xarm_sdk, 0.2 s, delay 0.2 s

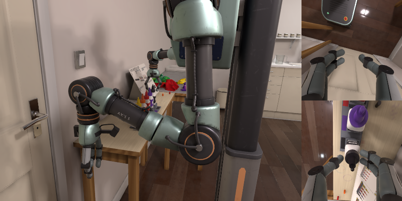R 380 -725 144, 0 0 -100, 98 18 0, 39, tips 0 -29 145, 12 27 146, -12 27 147. L 328 253 135, 0 0 -100, -22 98 0, 34, tips 0 26 145, 12 -25 146, -12 -25 146. Base. Camera 29 759 513, 23 -93 -28, -97 -24 2
right.set_servo_cartesian([379.9, -724.6, 144.4, 180.0, 0.1, 100.5])
right.set_gripper_position(263)
right.move_thumb(0.0, -28.8, 145.2)
right.move_index(11.5, 27.3, 146.4)
right.move_middle(-11.5, 27.4, 146.6)
left.set_servo_cartesian([328.0, 252.5, 135.1, 179.9, -0.2, -167.3])
left.set_gripper_position(227)
left.move_thumb(0.0, 25.8, 145.4)
left.move_index(11.5, -24.9, 146.4)
left.move_middle(-11.5, -25.2, 146.4)
base.move(0.0, 0.0, 0.0)

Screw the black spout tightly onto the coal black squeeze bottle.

right.set_servo_cartesian([380.9, -725.6, 143.9, 180.0, -0.1, 152.4])
right.set_gripper_position(264)
right.move_thumb(0.0, -28.7, 145.2)
right.move_index(11.5, 27.3, 146.3)
right.move_middle(-11.5, 27.6, 146.5)
left.set_servo_cartesian([328.1, 252.5, 135.1, 180.0, -0.2, -167.3])
left.set_gripper_position(231)
left.move_thumb(0.0, 26.4, 145.3)
left.move_index(11.5, -25.0, 146.3)
left.move_middle(-11.5, -25.6, 146.2)
base.move(0.0, -0.1, 0.0)
